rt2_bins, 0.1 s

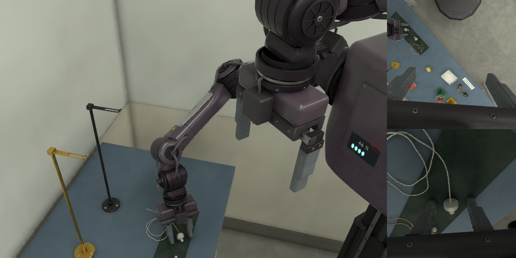R 361 -339 19, 4 26 -97, -99 13 0, 48. L 374 -41 593, 0 0 -100, 0 100 0, 110. Camera 651 220 927, -40 -67 -62, -86 51 1

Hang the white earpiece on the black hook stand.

0 128 128 128 128 128 128 217 128 128 128 128 128 128 0
